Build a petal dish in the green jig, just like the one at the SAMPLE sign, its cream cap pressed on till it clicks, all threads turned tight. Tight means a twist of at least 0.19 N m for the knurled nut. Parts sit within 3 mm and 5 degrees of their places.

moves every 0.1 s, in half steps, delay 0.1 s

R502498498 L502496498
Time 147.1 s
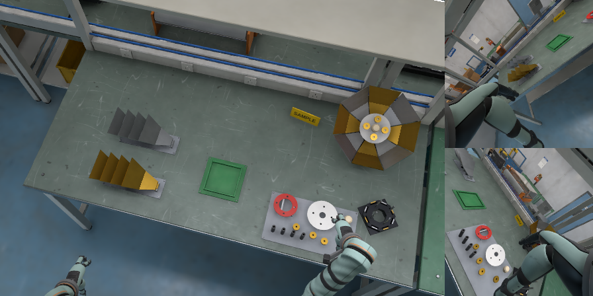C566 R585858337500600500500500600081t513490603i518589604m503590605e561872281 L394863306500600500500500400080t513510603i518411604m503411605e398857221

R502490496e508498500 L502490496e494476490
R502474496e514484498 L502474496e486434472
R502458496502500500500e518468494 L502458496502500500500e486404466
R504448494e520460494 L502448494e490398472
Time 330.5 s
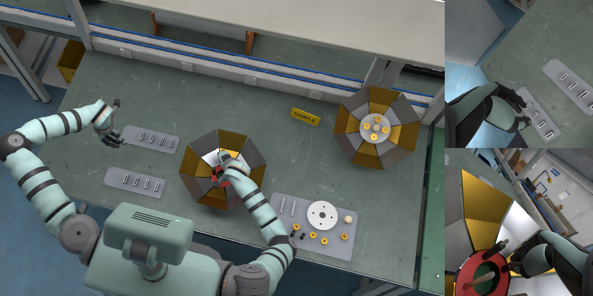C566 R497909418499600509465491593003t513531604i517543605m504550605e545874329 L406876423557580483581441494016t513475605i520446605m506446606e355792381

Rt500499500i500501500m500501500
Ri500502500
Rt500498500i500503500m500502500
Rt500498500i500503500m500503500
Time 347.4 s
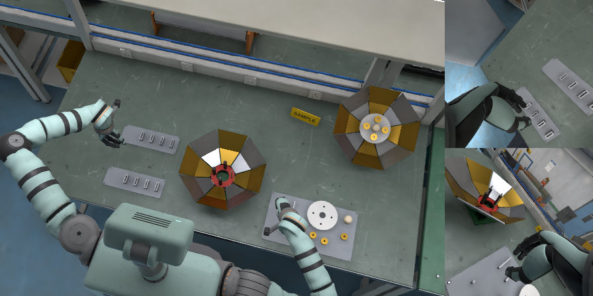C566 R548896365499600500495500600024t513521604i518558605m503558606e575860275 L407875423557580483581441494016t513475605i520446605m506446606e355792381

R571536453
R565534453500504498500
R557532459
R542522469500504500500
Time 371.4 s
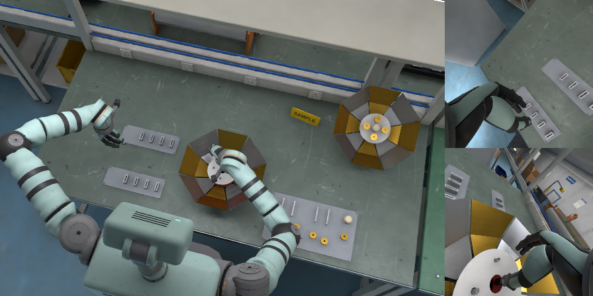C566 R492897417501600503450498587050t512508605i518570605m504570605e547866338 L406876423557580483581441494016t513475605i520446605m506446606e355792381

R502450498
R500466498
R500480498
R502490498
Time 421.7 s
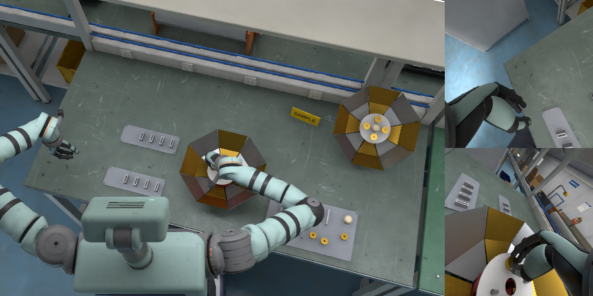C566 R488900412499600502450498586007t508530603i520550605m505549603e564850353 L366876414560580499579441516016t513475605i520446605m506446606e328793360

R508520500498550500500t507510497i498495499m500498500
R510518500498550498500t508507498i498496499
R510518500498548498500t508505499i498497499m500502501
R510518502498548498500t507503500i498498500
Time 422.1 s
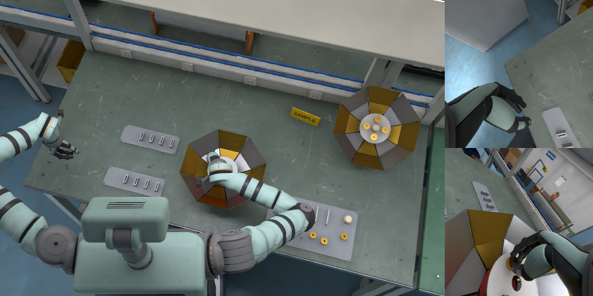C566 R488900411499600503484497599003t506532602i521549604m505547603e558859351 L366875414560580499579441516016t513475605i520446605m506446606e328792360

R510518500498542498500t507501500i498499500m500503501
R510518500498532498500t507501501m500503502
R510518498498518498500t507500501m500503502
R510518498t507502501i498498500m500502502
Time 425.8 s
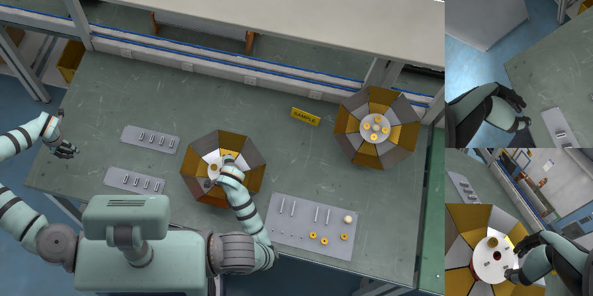C566 R503889402501600502496498600031t513517604i520561605m505561605e531887326 L366876414560580499579441516016t513475605i520446605m506446606e328792359

R591498443498458500500
R589496443498460502500
R587496443498460500500e557450417
R587500445498462500500e537456423
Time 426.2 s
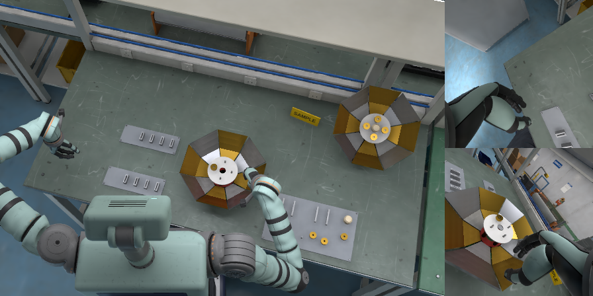C566 R523888390500600501464499593031t513517604i520561605m505561605e553876307 L367875414560580499579441516016t513475605i520446605m506446606e328792359

R583508447498468500500e523464432
R579516449500474500500e511472442
R575526451500480500500e499482450
R571532453498486498500e491488458
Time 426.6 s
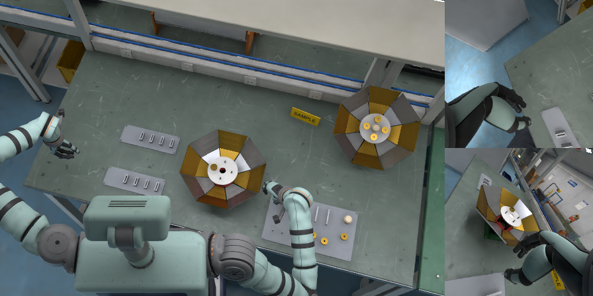C566 R542891378499600501443499582031t513517604i520561605m505561605e558868292 L367876414560580499579441516016t513475605i520446605m506446606e328793359

R569536455498488498500e490492466
R567540457498490500500e490496472
R565540457500492498500e490498478
R565540455500492498500e492498482
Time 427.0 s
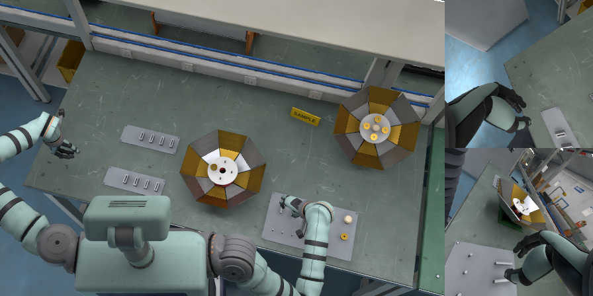C566 R557900368499600501436499577031t513517604i520561605m505561605e555867284 L367876414560580499579441516016t513475605i520446605m506446606e328792360

R565540455498492498500e496498490
R565538457498492498500
R561536461500492498500
R554532465500492498500
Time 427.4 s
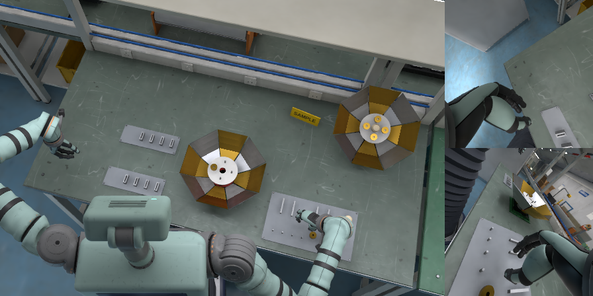C566 R572910359499600501431499573031t513517604i520561605m505561605e554866281 L367875414560580499579441516016t513475605i520446605m506446606e328792360

R538522473
R522510484498498498500
R510502492
hold
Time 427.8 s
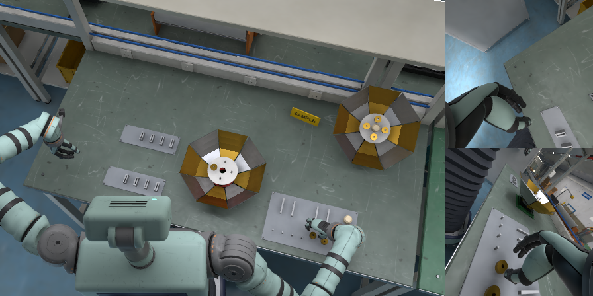C566 R579914354500600500429500570031t513517604i520561605m505561605e555866282 L367875414560580499579441516016t513475605i520446605m506446606e328792360

R498498498500500500500
hold
R500500498
R498510498
R496524498
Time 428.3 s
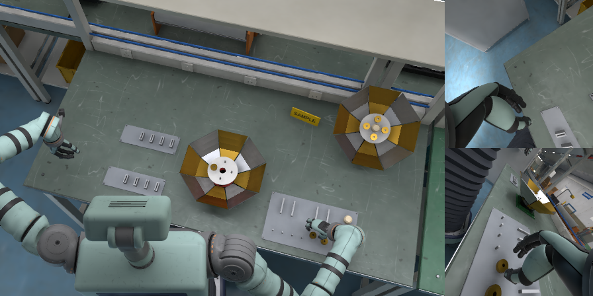C566 R579915354500600500429500570031t513517604i520561605m505561605e555866282 L367875414560580499579441516016t513475605i520446605m506446606e328792360

R496532500
R498534500e484522514
R498528498
R498516498
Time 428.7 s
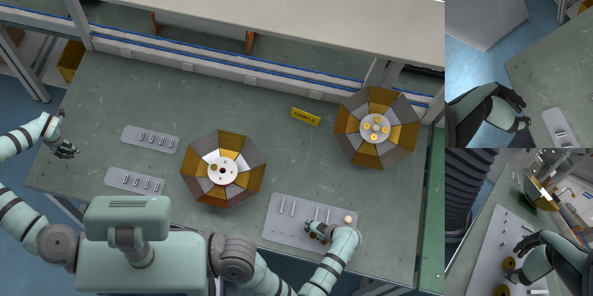C566 R579922354500600500429499570031t513517604i520561605m505561605e553869284 L367876414560580499579441516016t513475605i520446605m506446606e328792360

R498506498
R500500498
hold
Rt500503500i500498500m500497500
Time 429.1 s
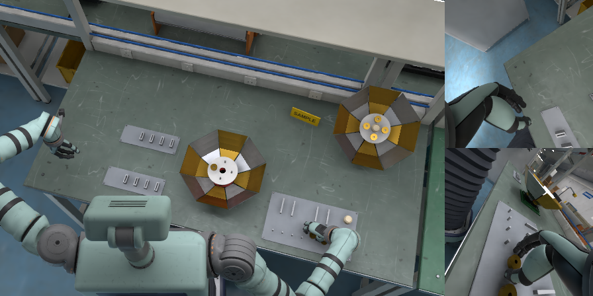C566 R579925354500600500429500570031t513517604i520561605m505561605e552871285 L367875414560580499579441516016t513475605i520446605m506446606e328792360

Rt500505500i500496500m500495500
Ri500496500m500495500
Rt500504500i500496500m500495500
Rt500504500i500496500m500495500
Rt500501500i500496500m500494499
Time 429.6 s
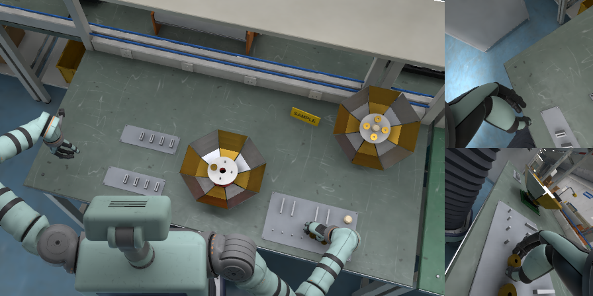C566 R579925354500600500429500570023t513522604i520557605m505556606e552871285 L367876414560580499579441516016t513475605i520446605m506446606e328793360

Rt500498500i500496500m500500499
Ri500496500
Ri500495500
Rt500504500i499500500m500498500
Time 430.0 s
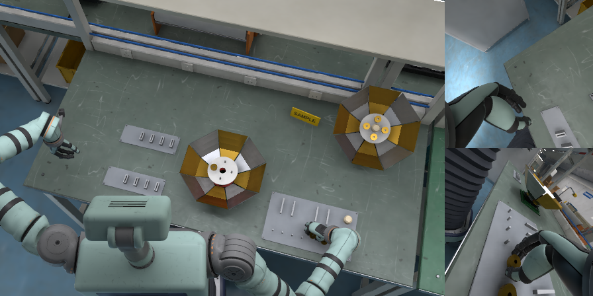C566 R579925354500600500429500570021t513520605i520553605m505555605e552871285 L367876414560580499579441516016t513475605i520446605m506446606e328793360

Rt501509498i499499499m500496499
Rt501508499
hold
Ri500497499
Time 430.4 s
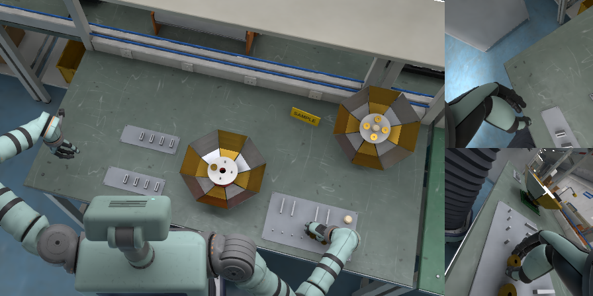C566 R579925354500600500429500570019t513522604i520554605m505554605e552871285 L367875414560580499579441516016t513475605i520446605m506446606e328793360

Rt500507498i500496499m500496499
hold
Rt500508498
hold
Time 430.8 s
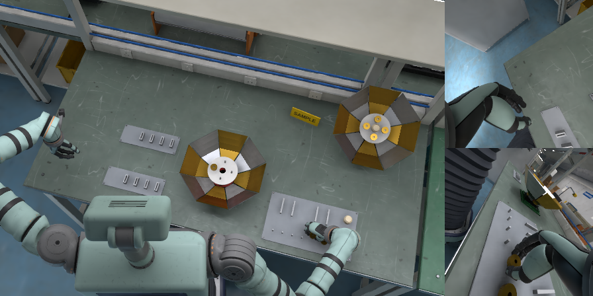C566 R579925354500600500429500570019t513522604i520553605m505554605e552871285 L367876414560580499579441516016t513475605i520446605m506446606e328793360

hold
hold
R498496498
hold
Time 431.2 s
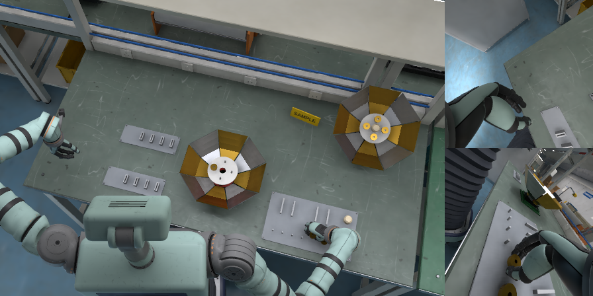C566 R579925354500600500429500570019t513522604i520553605m505554605e552871285 L367875414560580499579441516016t513475605i520446605m506446606e328793360

hold
R500486498
R496470502500496500500
R476454514500474500500
